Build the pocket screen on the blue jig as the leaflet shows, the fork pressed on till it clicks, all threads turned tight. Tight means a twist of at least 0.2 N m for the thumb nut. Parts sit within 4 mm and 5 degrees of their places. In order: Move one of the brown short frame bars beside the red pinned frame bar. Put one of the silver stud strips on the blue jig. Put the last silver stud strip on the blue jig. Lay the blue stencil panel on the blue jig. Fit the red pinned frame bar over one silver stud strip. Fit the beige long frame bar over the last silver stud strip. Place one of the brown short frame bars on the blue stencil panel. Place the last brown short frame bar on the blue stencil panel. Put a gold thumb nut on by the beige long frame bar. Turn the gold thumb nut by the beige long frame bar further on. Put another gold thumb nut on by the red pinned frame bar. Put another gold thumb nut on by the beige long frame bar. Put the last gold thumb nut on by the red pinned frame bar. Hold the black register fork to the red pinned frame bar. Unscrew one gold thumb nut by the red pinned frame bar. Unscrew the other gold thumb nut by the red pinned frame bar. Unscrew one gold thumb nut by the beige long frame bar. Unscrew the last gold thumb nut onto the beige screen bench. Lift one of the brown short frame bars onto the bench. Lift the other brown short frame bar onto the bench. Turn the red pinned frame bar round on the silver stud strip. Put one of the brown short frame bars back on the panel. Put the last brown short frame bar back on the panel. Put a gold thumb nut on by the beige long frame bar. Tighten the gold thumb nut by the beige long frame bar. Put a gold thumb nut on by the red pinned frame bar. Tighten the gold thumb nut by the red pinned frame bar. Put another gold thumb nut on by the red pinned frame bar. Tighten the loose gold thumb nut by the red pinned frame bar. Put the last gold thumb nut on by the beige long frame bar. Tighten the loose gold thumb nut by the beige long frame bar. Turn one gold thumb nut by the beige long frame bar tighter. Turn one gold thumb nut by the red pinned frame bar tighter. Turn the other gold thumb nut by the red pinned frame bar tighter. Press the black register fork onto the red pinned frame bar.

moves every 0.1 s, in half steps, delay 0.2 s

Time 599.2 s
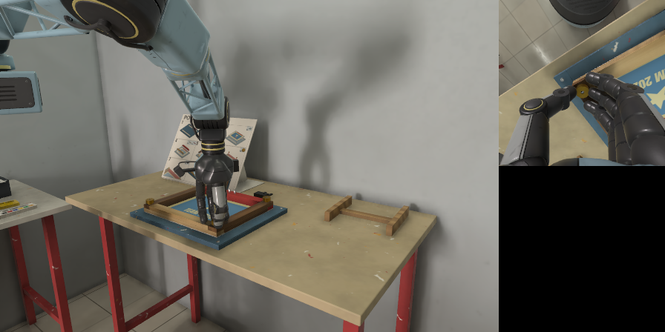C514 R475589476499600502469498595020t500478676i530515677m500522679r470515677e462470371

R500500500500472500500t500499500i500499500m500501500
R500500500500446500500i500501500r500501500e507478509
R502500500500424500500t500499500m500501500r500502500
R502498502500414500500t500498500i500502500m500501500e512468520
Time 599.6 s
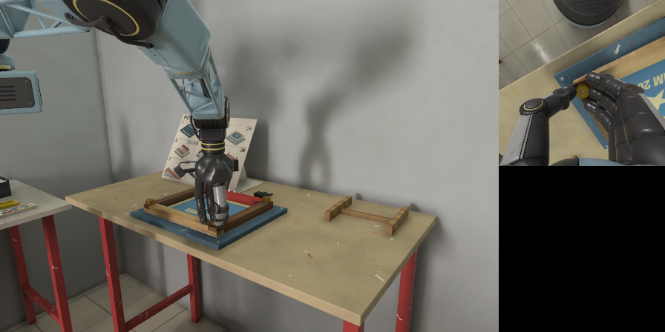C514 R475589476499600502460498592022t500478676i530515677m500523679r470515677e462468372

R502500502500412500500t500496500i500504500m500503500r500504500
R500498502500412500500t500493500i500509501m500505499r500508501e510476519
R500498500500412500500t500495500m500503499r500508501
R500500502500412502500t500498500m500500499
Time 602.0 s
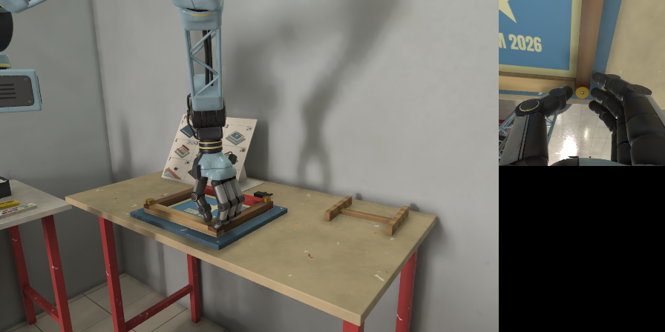C514 R475589477502600499586497448032t500472676i530526678m500527678r470526678e471437397

R498500500500412500500e500480516
R500500498500412500500
R500500498500412502500e500480518
R500498498500414502500
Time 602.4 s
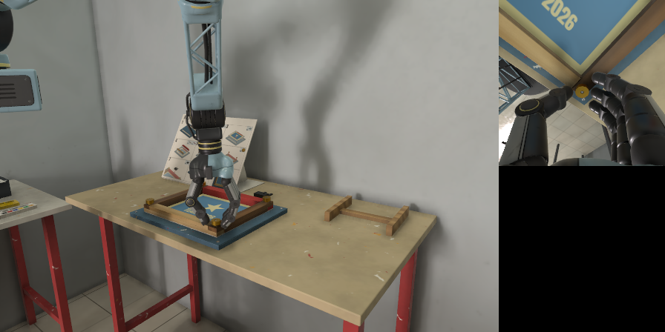C514 R475589476503600500600497509032t500472676i530526678m500527678r470526678e471432401

R500498500500416500500e500482520
R502500498500416500500
R502502498500414500500e500484520
R502502500500414500500
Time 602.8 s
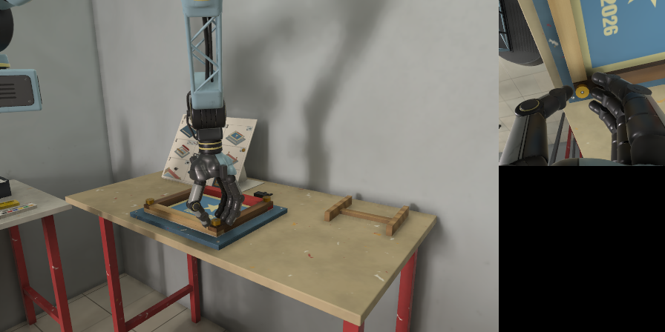C514 R475589476502600502577498564032t500472676i530526678m500527678r470526678e471428405

R500500500500426500500e500490516
R502498498498456500500
R500500498
hold
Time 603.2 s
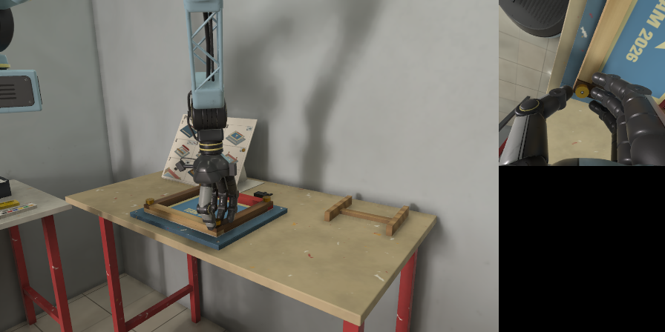C514 R475590476501600503529497596032t500472676i530526678m500527678r470526678e471425409

hold
R500500500500520500500t500501500i500499500m500499500r500499500
R500500500500540500500t500505500i500496500m500495500r500496500
R500500500500562500500t500506500i500495500r500495500e500514482
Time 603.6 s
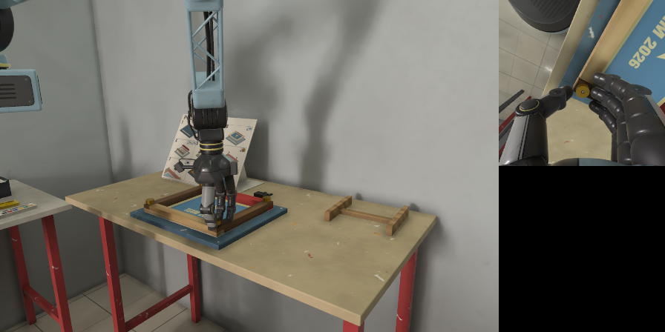C514 R475590476501600502522498597032t500472676i530526678m500527678r470526678e471424410

R498500502500576500500t500506500i500495500m500495500r500495500
R498500502502584500500t500505500i500495500m500495500r500495500e499520474
R498500502500584500500t500503499i500499500m500498499r500499500
R498500502500586500500t500508497i500498499m500495498r500498499e499522474
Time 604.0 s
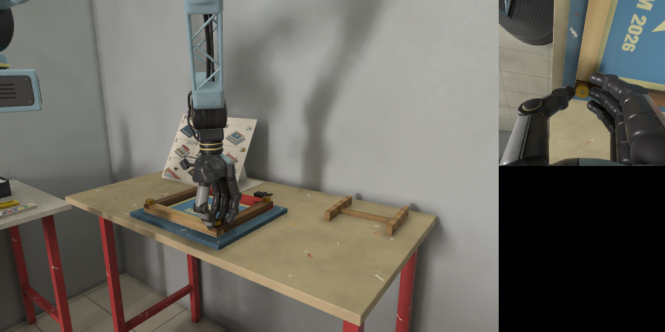C514 R475590476501600501558498582023t500476676i530522678m500523678r470522678e471427407

R500500502500586498500t500512495i500497498m500493497r500497498
R500500502500588498500e499524474
R500500504500588498500t500512496i500496499m500491498r500496499
R500500504500590500500t500510496e501524478
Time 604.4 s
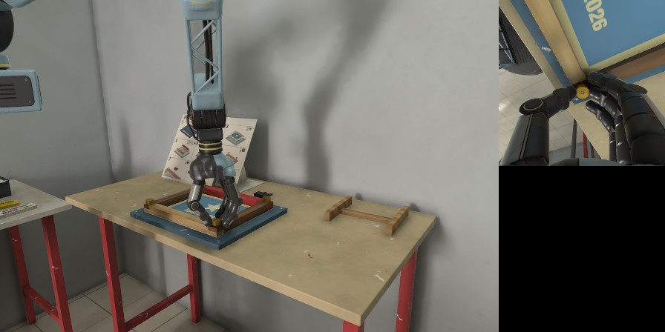C514 R475590476502600500596498527020t500479675i530518677m500522678r470518677e471432402

R502500502500590500500
R502500502500590500500i500498500m500489497r500498500e499526476
R502500502500590498500
R504500500500592498500t500510497e498526480
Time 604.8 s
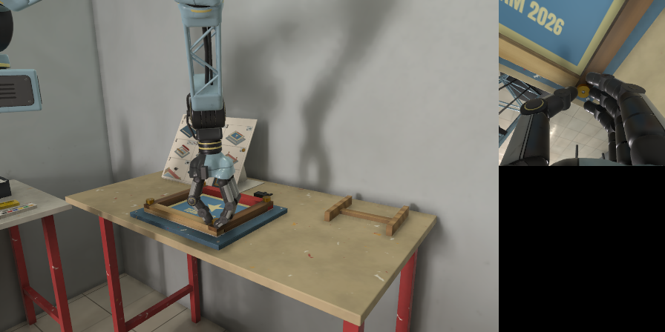C514 R474590477502600499596498473019t500481675i530515676m500523679r470515676e471435399

R504500500500594498500
R504500500500594500500e497528475
R504500500500594500500t500508497m500490497
R504500498500594500500t500507497i500501500m500492497r500501500e495528475
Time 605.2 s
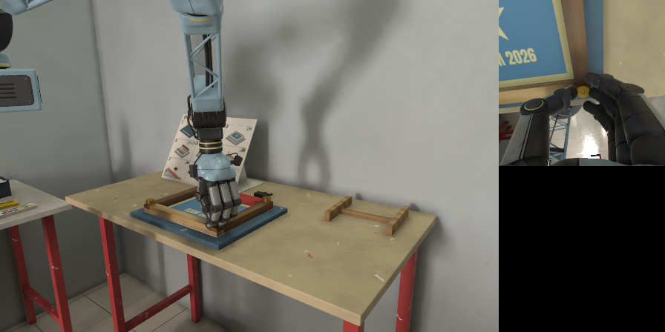C514 R475590477501600498560498420019t500480675i530514676m500523679r470514676e471440395

R504500498500592498500t500506498m500492498
R502500498500592498500t500506498i500502500m500491497r500502500e494526479
R502500498500592500500
R502500498500594500500e493526475
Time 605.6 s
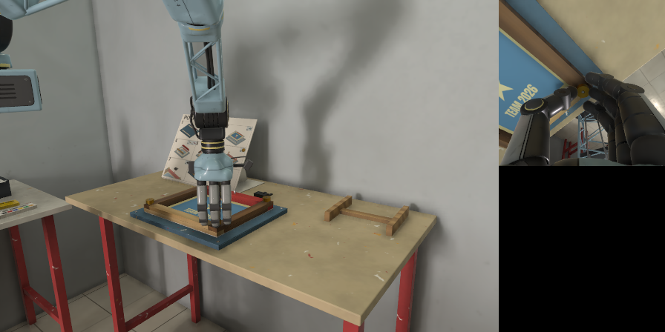C514 R475590477500600498499498400019t500480675i530514676m500523679r470514676e470445390

R502500496498592500500t500508497i500499500m500490497r500499500
R502500496498592500500t500510497e494526481
R502500496500590498500t500510496i500498500m500489497r500498500
R500500496500590498500e491526477
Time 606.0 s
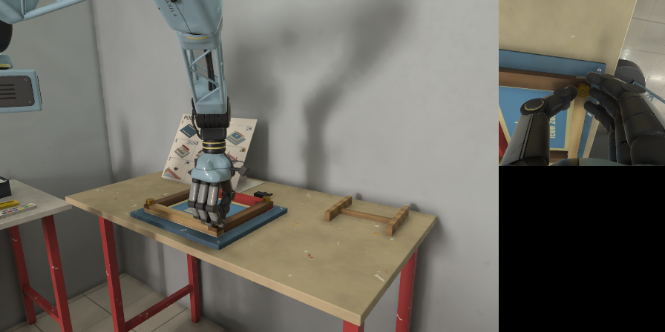C514 R475590477498600499438498421019t500480676i530515676m500522679r470515676e469450386

R500500496500590500500t500508497m500490497
R500500498500590500500t500507498i500501500m500491497r500501500e490530479
R498500498500590500500t500505498
R498500498500590500500t500505499i500502501r500502501e489530477
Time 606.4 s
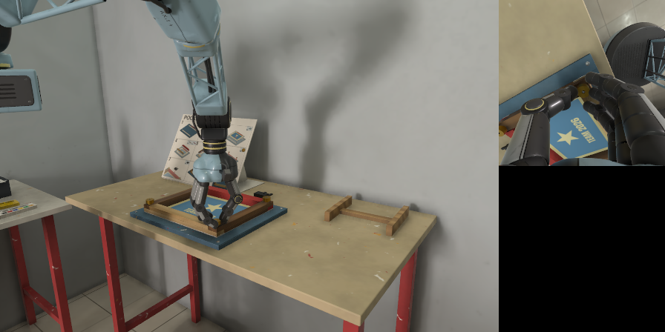C514 R476590477498600500404498474019t500481675i530514676m500523679r470514676e467455382

R498500498500590500500t500504499
R498502498498588500500t500505498e490532481
R498500500500588498500t500505498m500492498
R498500500500590498500t500504499i500501500m500493498r500501500e487538476
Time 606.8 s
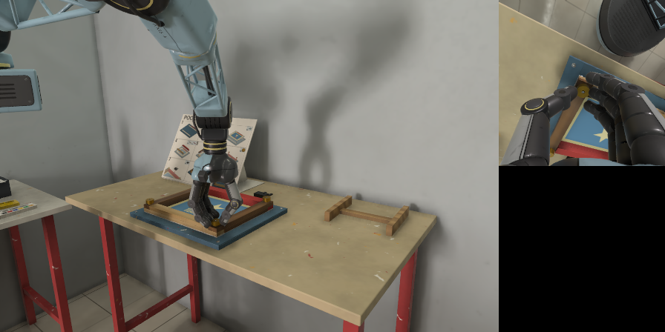C514 R476589476498600501407497536020t500480676i530515677m500523679r470515677e465461377

R496500500500590500500m500492498
R498502500500584500500
R498502500500554500500
R498500500500522500500
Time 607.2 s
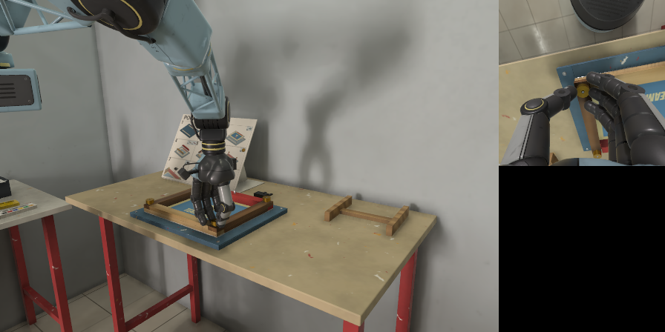C514 R475589476499600502446498584020t500479676i530516677m500522679r470516677e463468372

hold
hold
R500500502500490500500t500503499m500495498
R500500502500476500500t500501500m500498500e502494500
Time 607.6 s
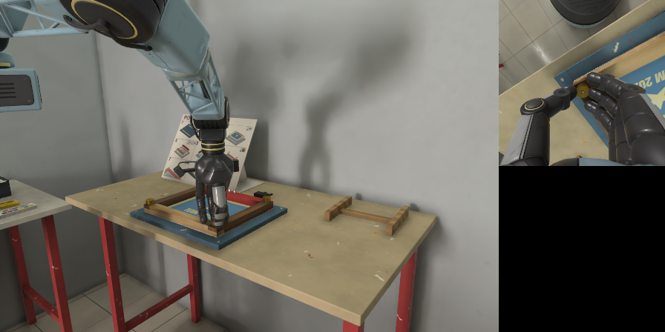C514 R475589476499600502468498595020t500479676i530516677m500522679r470516677e462470371

R500498502500450500500t500499500m500501500
R500498500500428500500i500501500r500501500e509474513
R502500502500414500500t500499500i500502500m500501500r500502500
R502500502500412502500m500501500e512472520
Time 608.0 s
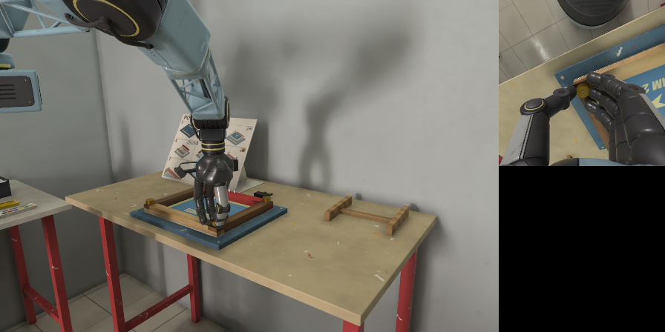C514 R475589476499600502452498588021t500478676i530517677m500523679r470516677e462468372

R502500502500412502500t500498499i500504500m500503499r500504500
R500500502500412500500t500494499i500507500m500506499r500507500
R502498500500412500500i500507501m500504500r500507501e511470523
R502498502500412500500t500496500m500501500
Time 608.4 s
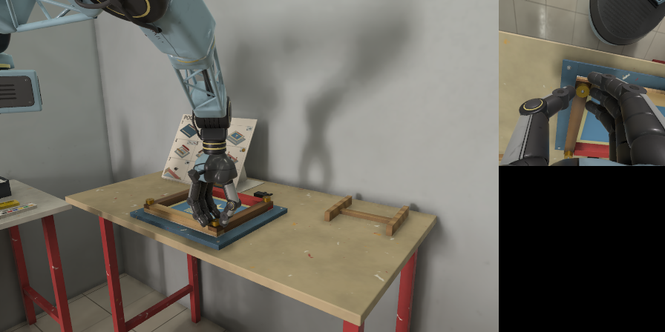C514 R475589476498600501411498545025t500477676i530519677m500525679r470518677e465462376

R500500500500412502500m500498500e508480517
R500500502500412500500
R500500502500410500500i500501500r500501500
R500498502500408500500e509472525
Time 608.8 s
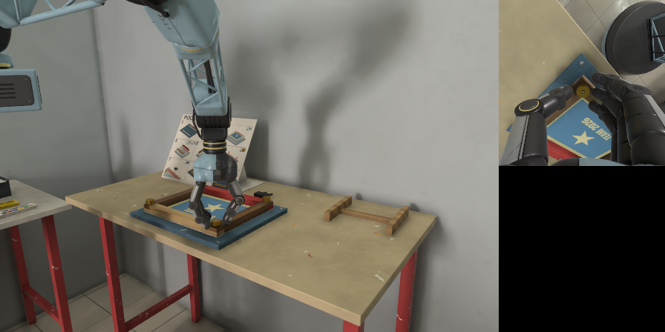C514 R476589476498600499403498476033t500472676i530525678m500528678r470525678e467455382

R500500502500408502500
R498500502500410502500e506482517
R498500500500410500500
R498498500500410500500
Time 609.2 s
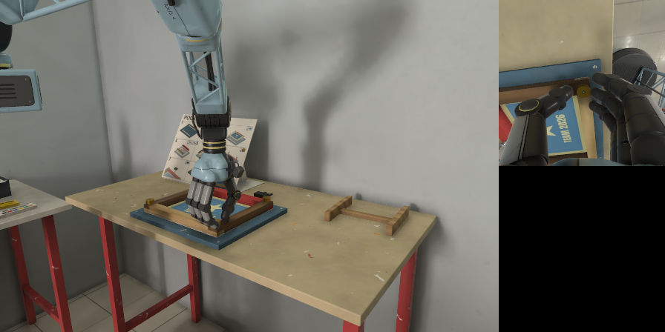C514 R476589477499600498431498428032t500472676i530526678m500527678r470526678e469451386

R498498500500410500500e505474523
R498500502500410502500
R498500500500408502500e504480519
R498498500500408502500
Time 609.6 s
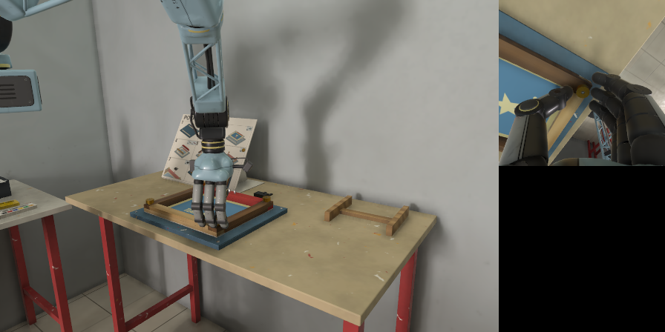C514 R475589477500600498487498401032t500472676i530526678m500527678r470526678e470446390

R498500500500410500500e502478514
R500498500500410500500
R498500498500410502500e501478512
R498500498500408502500
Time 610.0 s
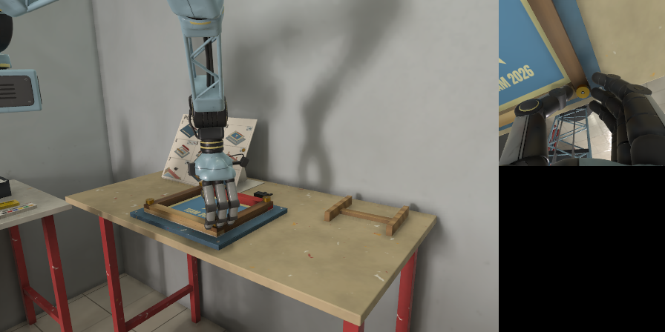C514 R475589477501600498549497413032t500472676i530526678m500527678r470526678e471441394

R498500500500410500500
R500498500500412500500e500476516
R500500498500412502500
R500500496500412502500
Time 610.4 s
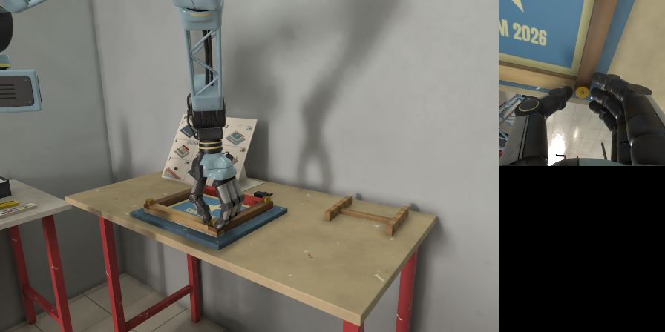C514 R475589477502600499592497460032t500472676i530526678m500527678r470526678e471436398

R500500498500412500500e500476518
R500498500500412500500
R500498498500414502500e500480518
R500500498500416502500
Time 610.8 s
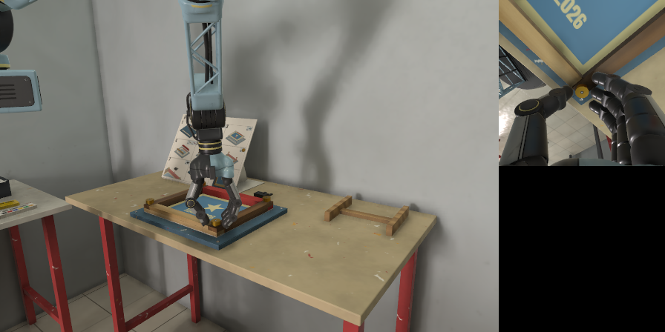C514 R475589476502600500598498521032t500472676i530526678m500527678r470526678e471432402

R502500498500416500500
R502500498500416500500e500482518
R500500500500416500500
R500502498500420502500e500490516
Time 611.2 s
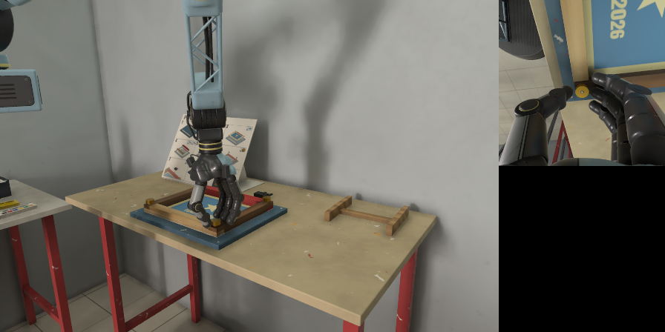C514 R475589476502600501569498573032t500472676i530526678m500527678r470526678e471427406

R502500500500448500500
R502500500500480500500
hold
hold
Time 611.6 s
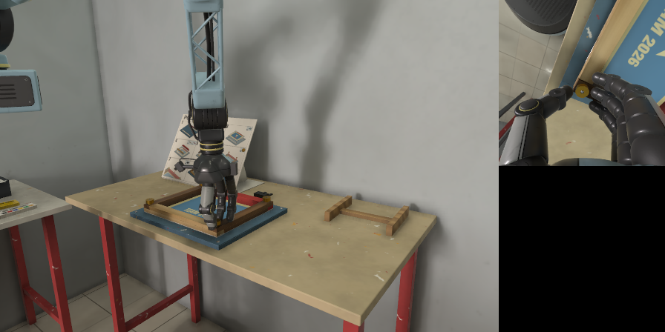C514 R475590476501600502523498597032t500472676i530526678m500527678r470526678e471425409

hold
R498500500500520500500t500504500i500497500m500496500r500497500
R498500498500540500500t500505500i500495500m500494500r500495500
R498500500500562500500t500505500e500512484
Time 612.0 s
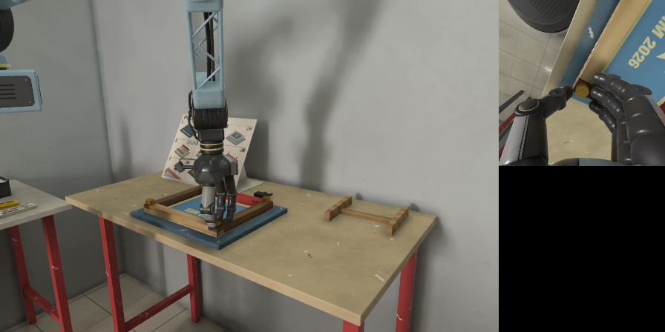C514 R475590476501600502523498597032t500472676i530526678m500527678r470526678e471425409

R500500500500576500500t500505500i500495500m500494500r500495500
R500500502500582500500t500501500i500500499m500498499r500500499e501520478
R498500500500584500500t500504498i500499499m500496498r500499499
R498500502500586498500t500509496i500497498m500494497r500497498e501522478
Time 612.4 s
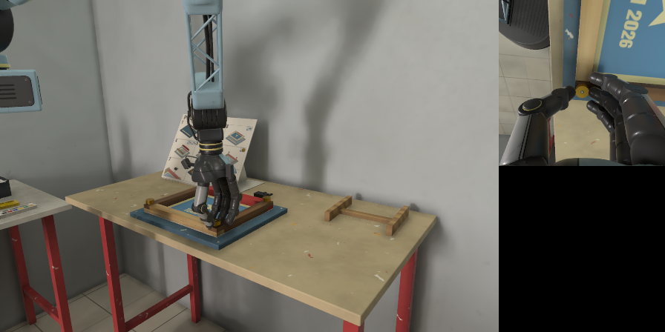C514 R475590476501600502564498577023t500477676i530521678m500522679r470520678e471427407

R498500502500588498500t500512496i500495499m500493498r500495499
R500500502500586500500t500510496m500493498e499524474
R500500504500586500500t500509497m500492498
R502500502500588500500t500509497i500498500m500490497r500498500e499524476
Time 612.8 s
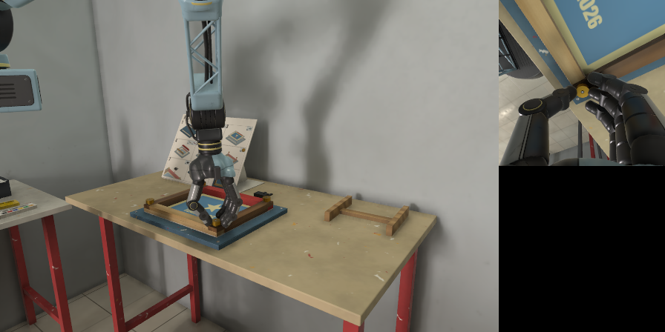C514 R474590476502600501596498527019t500479675i530518676m500522678r470517676e471431402

R502500502500588498500
R502500502500590498500e499526476
R502500502500590498500i500499500r500499500
R502500500500590500500t500509497i500499500
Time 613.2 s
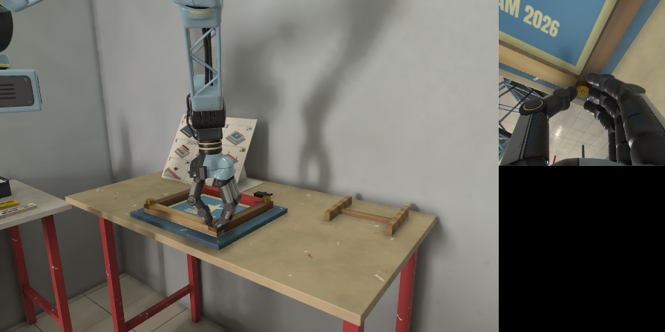C514 R474590476502600499594498466019t500480675i530515676m500522678r470515676e471435398

R502500500500590500500m500490497r500499500e498526480
R502500500500592500500
R502500500500592498500i500499500m500489497e497528477
R502500500500592498500
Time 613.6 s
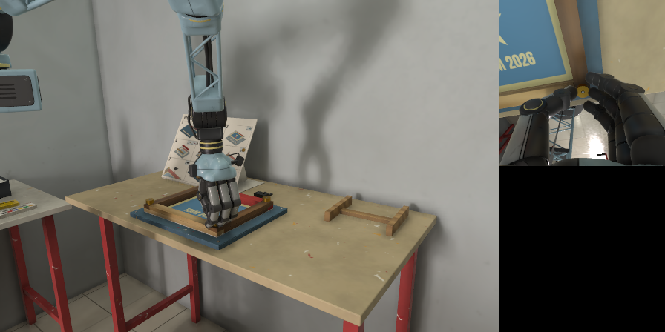C514 R475590477501600498555498417019t500480675i530514676m500522678r470514676e471440394

R502500500500592500500t500510497r500499500e496526481
R502502498500594500500
R502502498500594500500e494530479
R502500498498594500500
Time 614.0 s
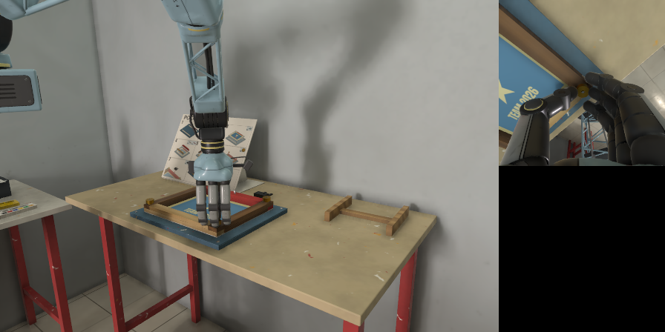C514 R475589477500600498494498400018t500480675i530514676m500522679r470514676e470445390

R502502496498592500500t500508498e494528479
R502502496500592498500t500507498r500501500
R500502496500590498500t500506498i500501500m500490497e491528475
R500502496500590500500t500505498m500491497
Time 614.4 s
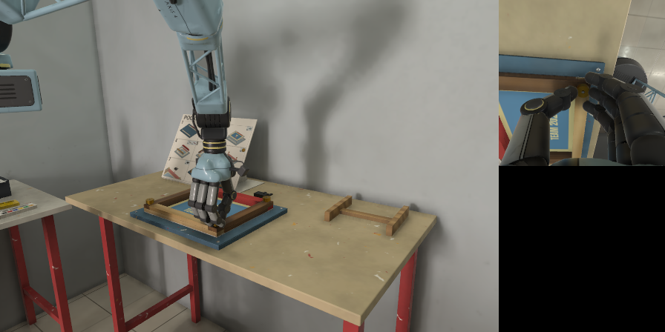C514 R475590477498600498434497425019t500481675i530514676m500522679r470513676e469450386

R500502496500590500500i500502501m500492498r500502501e490530479
R500502496500590500500t500504499m500491498
R498502498500590500500m500490497e489530475
R498502498500590500500
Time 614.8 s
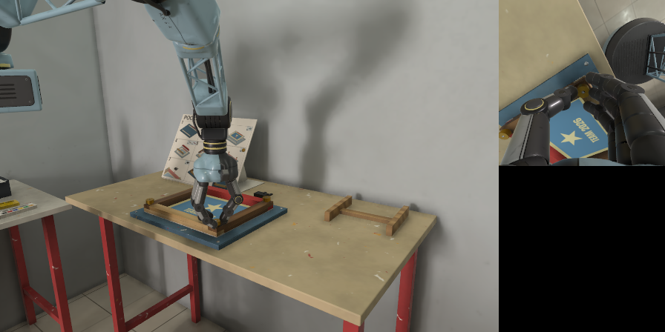C514 R476589476498600500402498479019t500481675i530515677m500523679r470515677e467456381

R498502498498590500500m500492498e490530479
R498502498498590500500t500504499i500501500
R498502498500590500500t500503499r500501500e487532476
R498502498500590500500
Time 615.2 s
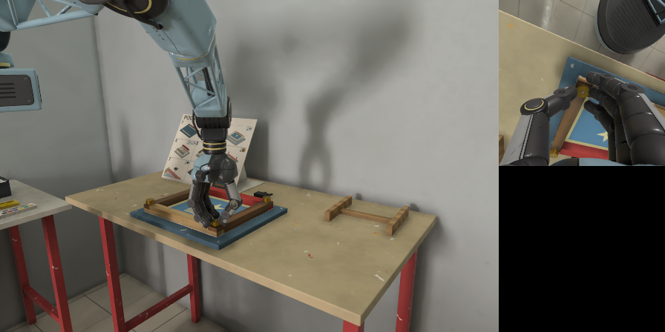C514 R476589476498600501409498541019t500480676i530515677m500522679r470515677e465461377

R498502500500588500500t500502499i500501500
R498502500500586498500t500503499m500491497e486538480
R498502500500562498500
R498502500500528500500t500505498i500499500m500491497r500499500
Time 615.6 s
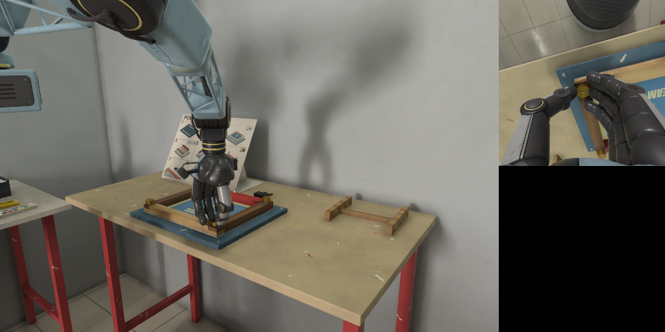C514 R475589476499600502457498590019t500480676i530517677m500522679r470516677e462469371

Rt500506498m500490497
Rt500507498
R500500500i500498500m500490497r500499500
Rt500504499i500499500m500494499
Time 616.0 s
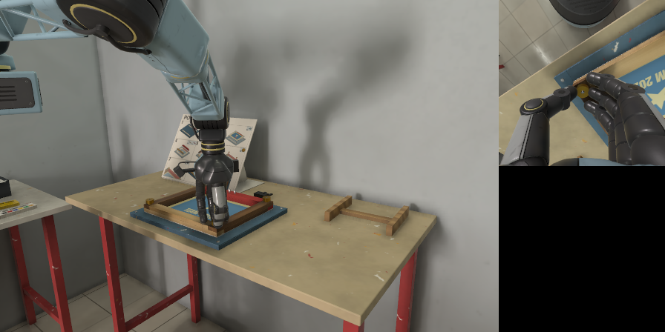C514 R475590476499600502469498595019t500480675i530516677m500522679r470516677e461471371

Rt500501500i500501500m500499500r500501500
Rt500499500m500500499
Rt500499500i500502500m500500499r500502500
Rt500498500i500502500m500501500r500502500
Ri500502500m500501500r500502500
Rt500495500i500505500m500504500r500505500
Rt500492500i500509501m500506500r500509501
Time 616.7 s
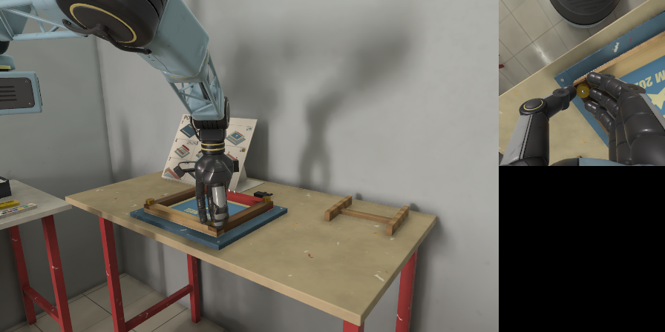C514 R475590476499600502469498595023t500478676i530517677m500524679r470517677e461471371

Rt500493500m500504500
Ri500506501m500501500r500506501
Rm500499499
Ri500502500r500502500
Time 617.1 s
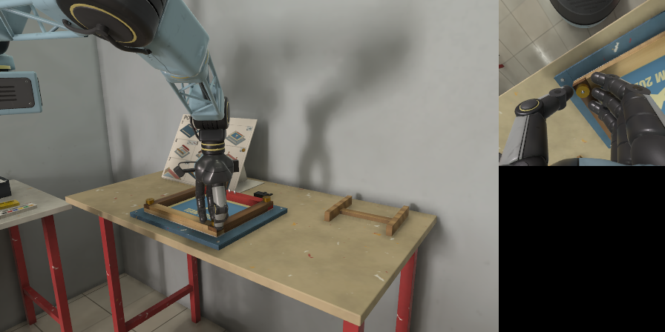C514 R475590476499600502469498595035t500471676i530526678m500529679r470526678e461471371

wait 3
Rt500498501i500503501m500502501r500503501
Rt500486505i500521504m500514504r500521504
Rt500463506i500552502m500536505r500552502
Rt500449502i500583485m500551501r500583485
Rt500452497i500577477m500549496r500577477
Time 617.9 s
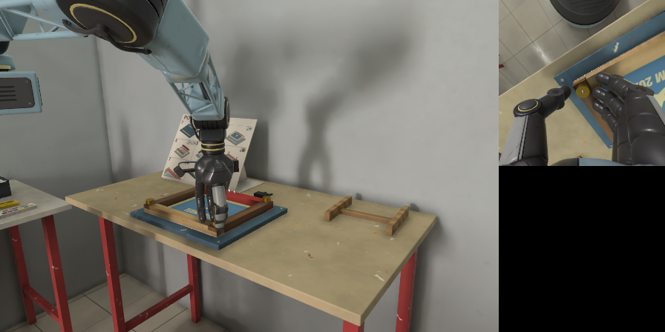C514 R475590476499600502469498595047t500464679i530537681m500535681r470537681e461471371

Ri500549477r500548477
Rt500483495i500521485m500515496r500520485
Rt500489496
Rt500494498r500503497
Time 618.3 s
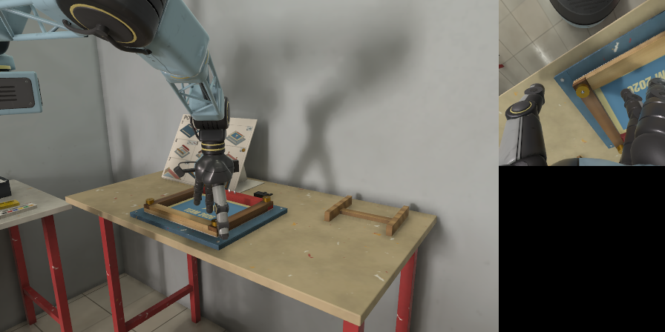C514 R475590476499600502469498595149t500415679i530620661m500587679r470620661e461471371

R500496500500498500500t500499499m500497500r500506495
R500484500500492500500t500505500m500494500
R500476500500482500500t500509500m500491500
R500482500500466500500t500510499m500490499r500503497
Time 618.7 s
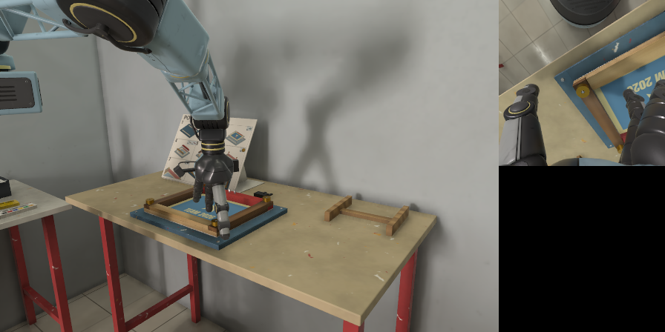C514 R475589476499600502468498595152t500409676i530625657m500588678r470620661e461471371

R500492500500452498500t500510499m500489499e504478504
R500496500500446498500t500508499m500489500e503486506
R500496500500446498500t500507500m500490500
R500498500500446500500t500506500m500489500
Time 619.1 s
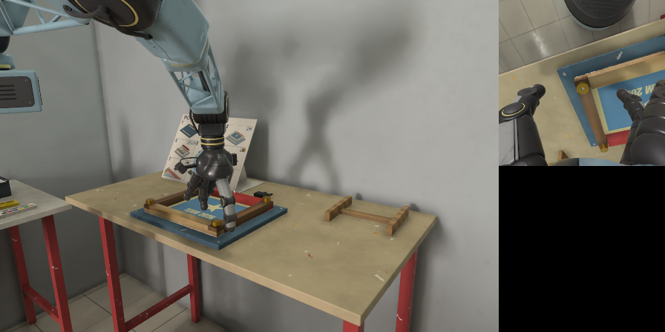C514 R475586476500600502444498583130t500421676i530625657m500575678r470622659e462466371

R500494500500446500500t500507500m500489500
R500496500500444500500t500507499m500488500
R500496500500440498500t500508499m500488500e505482511
R500496500500436498500t500508500m500488500
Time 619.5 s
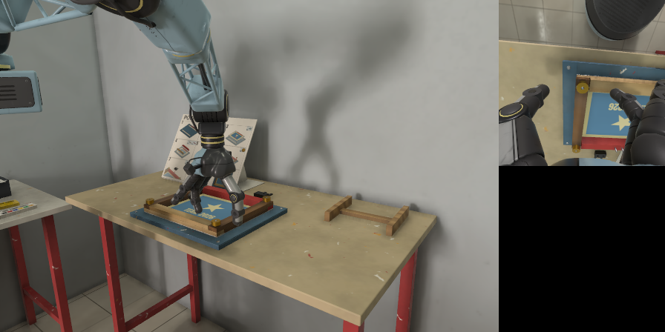C514 R475585476499600502417499555110t500429676i530625657m500562678r470622660e463461373

R498498500500432500500t500509500m500488498
R500498500500428500500t500509500m500488493e506476515
R502498502500428500500t500510500m500489488
R500496500500430500500t500510500m500489485
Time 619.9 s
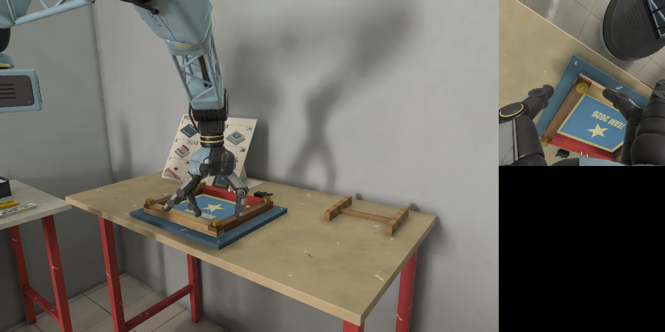C514 R475585476500600502401499512087t500437676i530625657m500547677r470622660e464456375

R500496500500430498500t500510500m500490489e504480515
R500496500500428498500t500509497m500490494
R498498500500428500500t500510492m500497498
R500498500500428500500t500511487m500497499e504480515
